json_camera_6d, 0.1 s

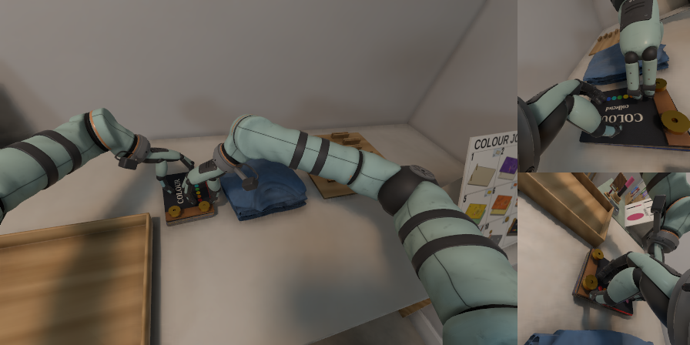R -129 62 525, -13 73 67, -99 -6 -12, 26, tips 13 20 105, 18 59 105, 3 59 105. L -195 27 563, 19 84 51, -64 50 -59, 49, tips 16 -11 104, 18 -73 105, 6 -73 104. Base. Head -24 26. Camera 454, 13 -73 -68
{"right": {"position": [-0.129, 0.062, 0.525], "rotation": [0.046, 0.684, -0.728, -0.991, -0.062, -0.121], "gripper": 0.026, "thumb": [0.013, 0.020, 0.105], "index": [0.018, 0.059, 0.105], "middle": [0.003, 0.059, 0.105]}, "left": {"position": [-0.195, 0.027, 0.563], "rotation": [0.744, 0.217, -0.632, -0.642, 0.495, -0.586], "gripper": 0.049, "thumb": [0.016, -0.011, 0.104], "index": [0.018, -0.073, 0.105], "middle": [0.006, -0.073, 0.104]}, "base": [0.000, 0.000, 0.000], "head": [-0.420, 0.455]}

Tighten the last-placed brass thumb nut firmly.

{"right": {"position": [-0.124, 0.073, 0.516], "rotation": [0.045, 0.684, -0.728, -0.991, -0.063, -0.121], "gripper": 0.025, "thumb": [0.013, 0.021, 0.105], "index": [0.018, 0.058, 0.105], "middle": [0.003, 0.058, 0.105]}, "left": {"position": [-0.196, 0.040, 0.573], "rotation": [0.746, 0.211, -0.631, -0.640, 0.488, -0.594], "gripper": 0.055, "thumb": [0.013, -0.007, 0.105], "index": [0.018, -0.073, 0.105], "middle": [0.004, -0.073, 0.105]}, "base": [0.000, 0.000, 0.000], "head": [-0.421, 0.454]}
